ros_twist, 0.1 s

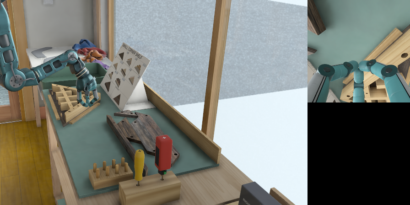R 432 103 93, 10 20 -97, -76 65 6, 2, tips 0 -10 151, 8 5 151, -8 5 151. Base. Camera 99 -1331 725, 39 83 -39, 91 -41 4

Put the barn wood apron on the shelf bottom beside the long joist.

twist: {linear: {x: 0.066, y: -0.106, z: 0.005}, angular: {x: 0.25, y: 0.09, z: -1.19}}
gripper: {position: 0.022}
thumb: {thumb_x: 0.000, thumb_y: 0.000, thumb_z: 0.000}
index: {index_x: 0.000, index_y: 0.000, index_z: 0.000}
middle: {middle_x: 0.000, middle_y: 0.000, middle_z: 0.000}
cmd_vel: {linear: {x: 0.000, y: 0.000}, angular: {z: 0.00}}
